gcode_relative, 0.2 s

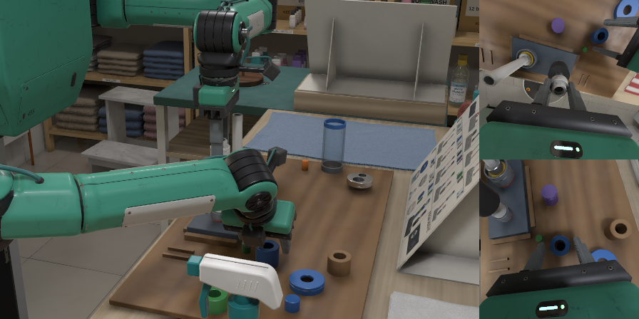R 626 -155 55, 1 58 -82, 100 -1 0, 57. L 511 -58 182, 1 0 -100, 8 -100 0, 35. Base. Camera 859 -1105 619, -26 88 -39, 96 29 1

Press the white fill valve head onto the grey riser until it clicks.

T1 G91 G1 X0.4 Y0.4 Z-9.1
T2 G91 G1 X0.1 Y0.0 Z-6.1 A0.0 B0.0 C0.0 S24.8
